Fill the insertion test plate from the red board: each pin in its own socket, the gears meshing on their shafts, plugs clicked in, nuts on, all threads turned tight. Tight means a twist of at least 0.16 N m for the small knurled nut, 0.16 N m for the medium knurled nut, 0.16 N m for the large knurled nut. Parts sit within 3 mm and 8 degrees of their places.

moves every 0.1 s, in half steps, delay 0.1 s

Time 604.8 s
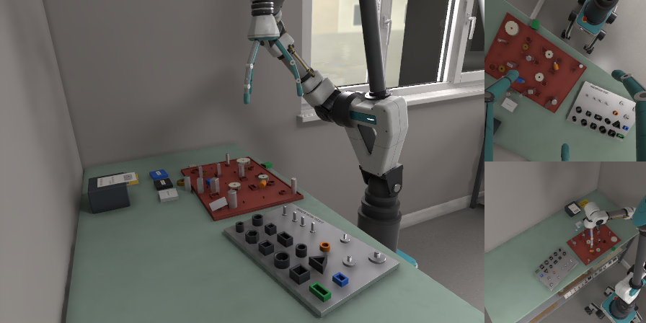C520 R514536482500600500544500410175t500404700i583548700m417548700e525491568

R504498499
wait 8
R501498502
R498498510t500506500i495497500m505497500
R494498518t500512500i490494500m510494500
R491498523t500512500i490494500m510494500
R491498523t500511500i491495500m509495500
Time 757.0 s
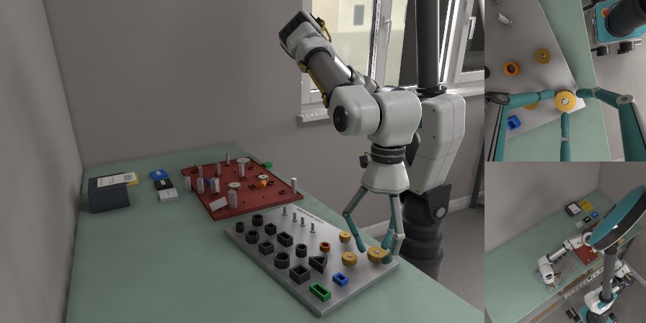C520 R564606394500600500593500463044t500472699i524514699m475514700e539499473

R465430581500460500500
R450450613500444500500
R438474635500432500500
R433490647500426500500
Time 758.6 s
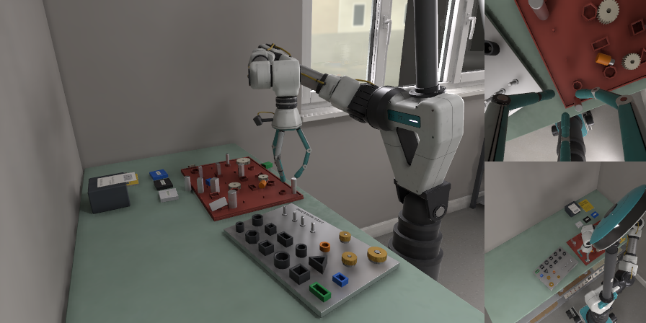C520 R525596481500600499542501591042t500473699i523514699m477514699e526519571

R435498648501424501500e574578633
R436498644501426501500e578574620
R446502626501434501500
R460510596501450501500
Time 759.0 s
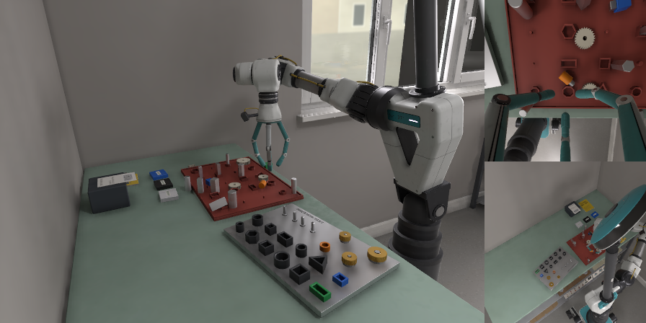C520 R516596501500600499509501600042t500473699i523514699m477514699e535528586

R475516561503468500500
R486512531503482503500
hold
hold
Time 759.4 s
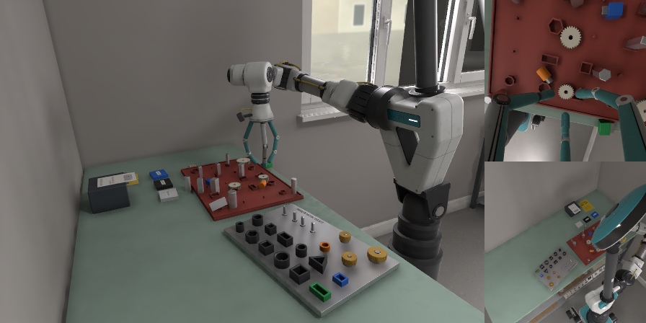C520 R511598512500600499490501599042t500473699i523514699m477514699e542535595

hold
R504498498500500500500
hold
R503506497
R503522497
R502536494
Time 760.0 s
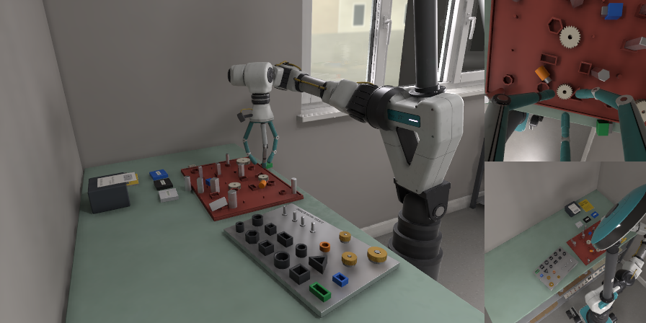C520 R511598512500600500489500599042t500473699i523514699m477514699e542535595

R504546496
R501548496500500500500
R503546497
R501538499
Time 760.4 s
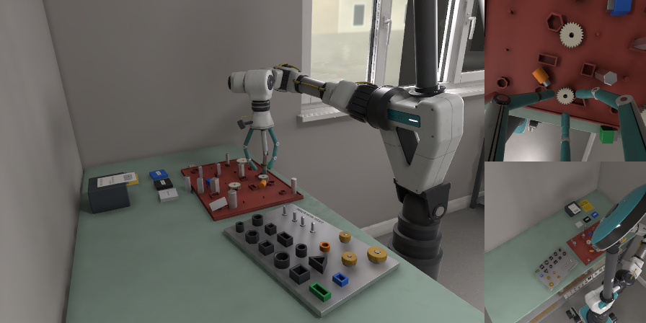C520 R512606511500600500489500599042t500473699i523514699m477514699e541538595

R503524500
hold
hold
Rt500504500i496498500m503498500
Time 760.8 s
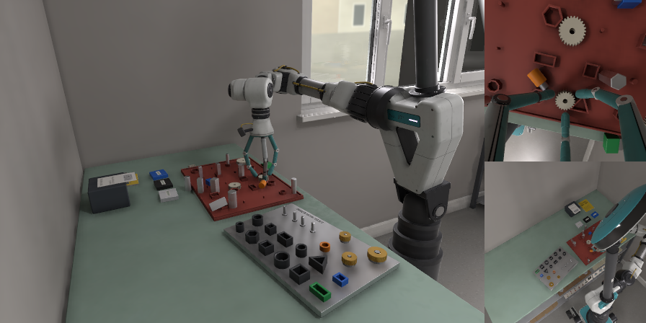C520 R511610511500600500490500599042t500473699i523514699m477514699e541539595

R503498497
Rt500504500i496498500m503498500
Rt500504500i496497500m503498500
Rt500504500i496497500m503498500
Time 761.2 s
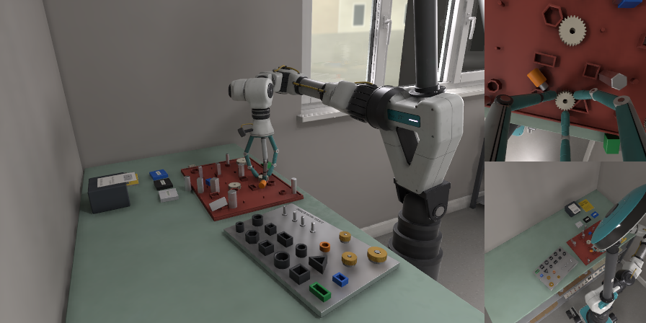C520 R512610511500600500489500599034t500477699i520512699m479512699e541539595

Rt500504500i496498500m503498500
Rt500501500i499499500m500499500
Rt500504499i494496498m505497499
Rt500508498i489493496m510494497
Rt500508497
hold
Rt500505498i492495497m508496497
Rt500504499i493496498m506497498
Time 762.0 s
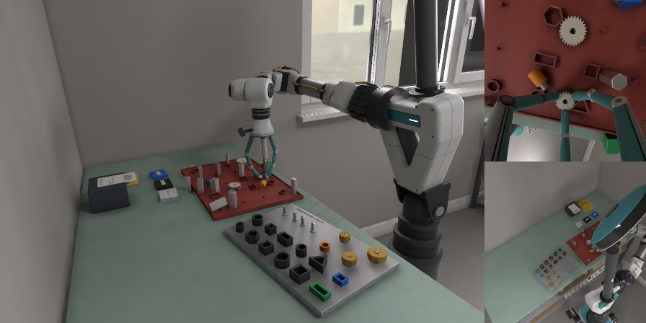C520 R512610511500600500489500599027t500480699i517510699m482511699e541539595

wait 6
R504472496
R505448488e500480494
R513426455e480456471
R525424418500498500500
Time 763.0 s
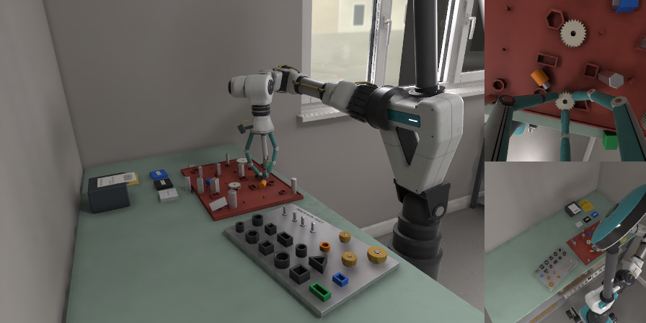C520 R512604510500600499489501599027t500480699i517510699m482511699e540536594

R534442375
R541466349501496499500
R547484333e414436359
R550494327500496500500
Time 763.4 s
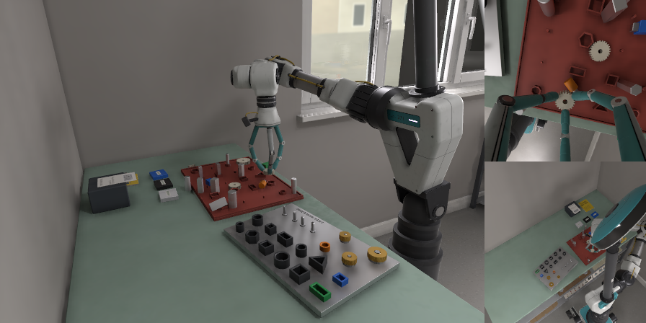C520 R517597489500600500488500599027t500480699i517510699m482511699e528525576

R549498324
R551498326t500505499i492494497m508496498e441460332
R549498324497496500500t500506498i491494496m509495497e453466327
R551498326t500507498i490494496e466472328
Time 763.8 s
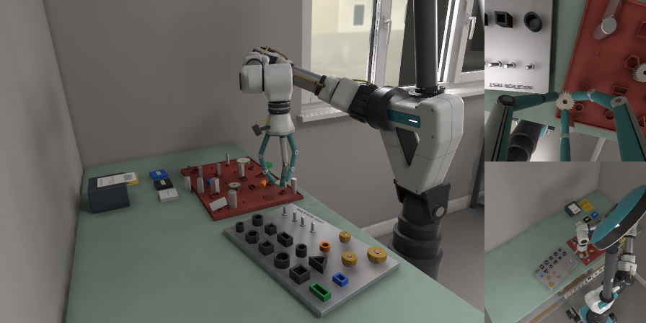C520 R523597465500600501487499599027t500480699i517509699m482510699e519519556

R550498330e477480330
R546502340497496500500i491494497e488490339
R537510372t500504499i495497499m505497499e496496373
R529518411t500503500i497498500m503498500e496506414
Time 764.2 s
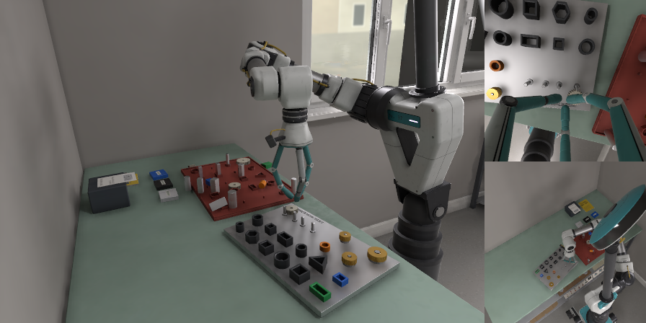C520 R529597439500600501485499599009t500487697i507504696m490506696e514514529

R517516451t500498503i503502504m497501504
Rt500498503i503502504m498501504
Rt500501501i500501502m500500502
Rt500505500i496498500m504498500
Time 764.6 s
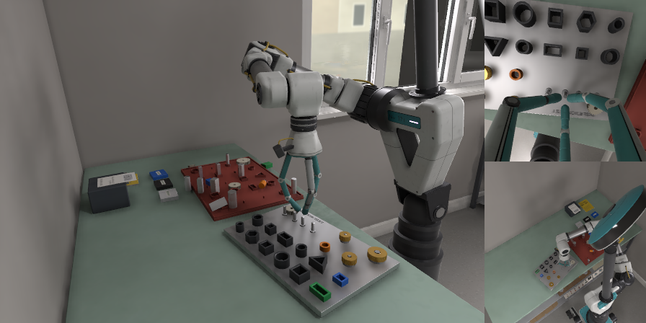C520 R532600431500600500484500599011t500486700i509505699m489506700e514514517

R501500499500500500500t500505500i496498500m505497500
Rt500504500i496498500m505498500
Rt500505500i496498500m505497500
Rt500505500i497498500
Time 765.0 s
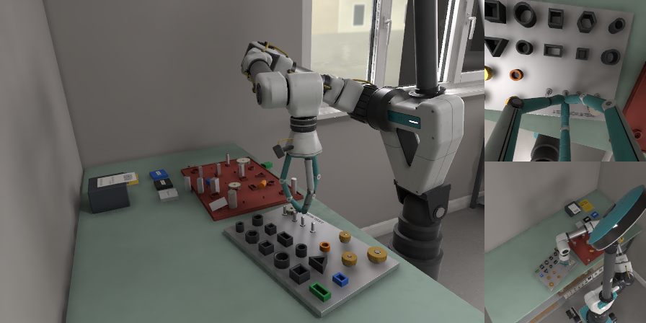C520 R532600431500600500484500599001t500492699i505503700m494503700e514514517

R503482500t500501500i499499499m502499499
R501462501t500504498i493496497m507496497
R497442521500488500500t500500499i497498498m504498498
R487432553500474500500t500490500i508505500m492505499
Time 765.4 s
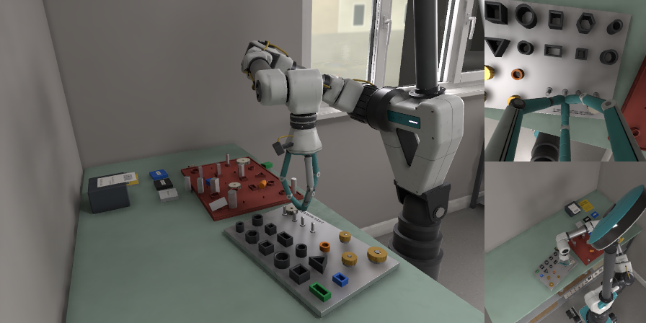C520 R531596431500600500483500599000t500493699i505503700m495503700e514513518

R481450582500460500500t500480500i518510500m483510499
R476482602500452500500t500481500i519511500m481511500e498520608
R481516588501458501500t500489500
R488538559501472501500
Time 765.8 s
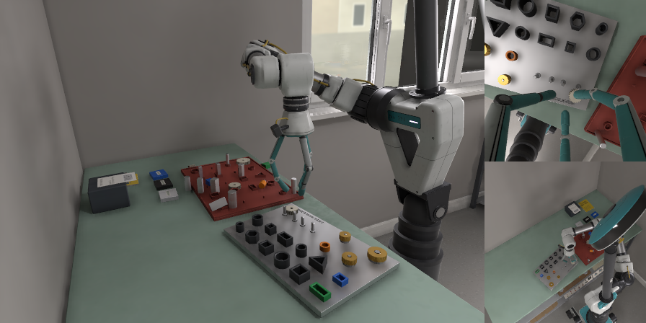C520 R529591443500600499465501593040t500473700i523513700m478513699e514513529

R496536529
R500524508
hold
hold
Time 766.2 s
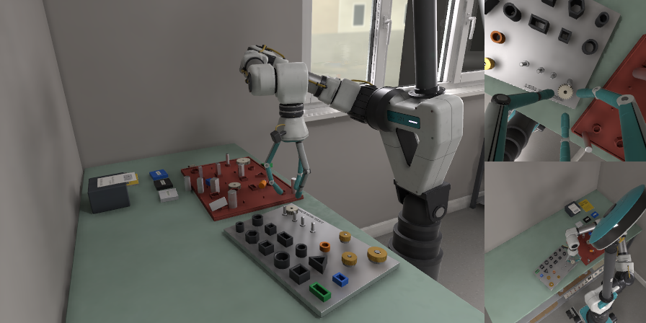C520 R527596449500600500456500590045t500472700i525514699m475514700e514517536

hold
hold
R501506501496506499500
R500512503491514498500
R500522506487520496500
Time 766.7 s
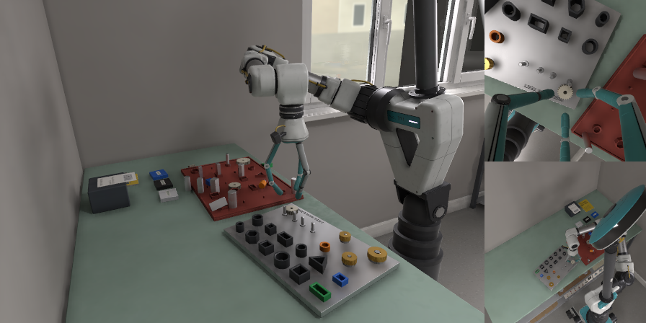C520 R527596448500600500457500590045t500472700i525514699m475514700e514517536

R500530506486524495500
R502538504486522495500
R501544501490518496500
R503544500
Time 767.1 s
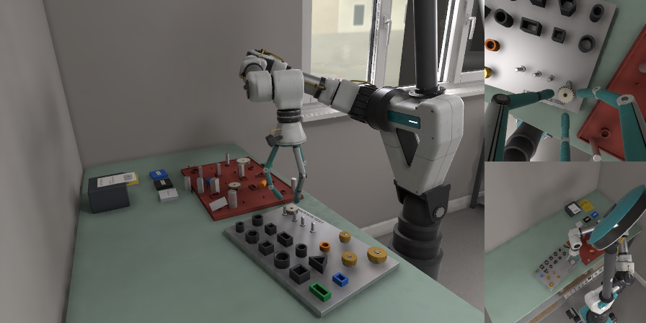C520 R527601449502600492467508594045t500471700i525514699m475514700e513521542

R503540497496506499500e495522506
R504528496e497512503
hold
R504506498
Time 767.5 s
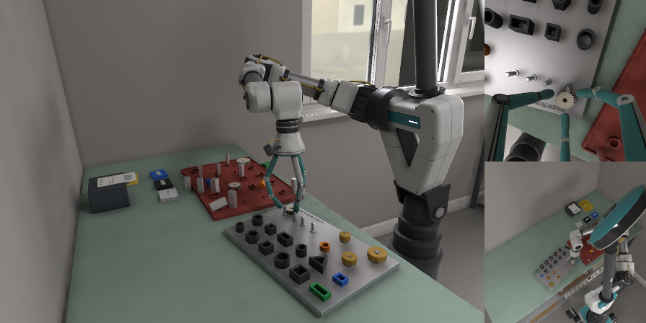C520 R527607449503599489472511595045t500471700i525514699m475514700e512524544

Rt500503500i498499500m503499500
Rt500505500i496498500m504497500
R501498499t500505500i496498500m504497500
Rt500505500i496498500m504497500
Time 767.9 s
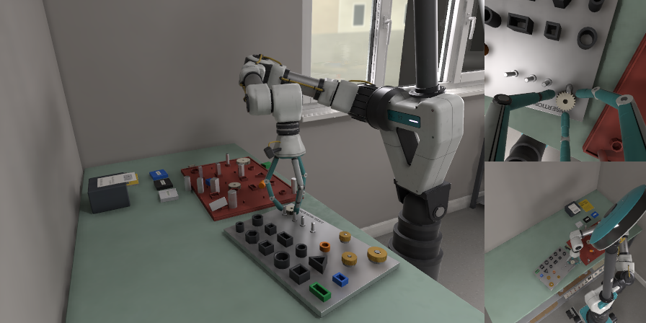C520 R527608449503599489472511595040t500475700i523513699m477513700e512524544

Rt500505500i496498500m505498500
Rt500505500i496498500m505498500
Rt500501500i496498500m501500500
Rt500503499i496498499m504497499
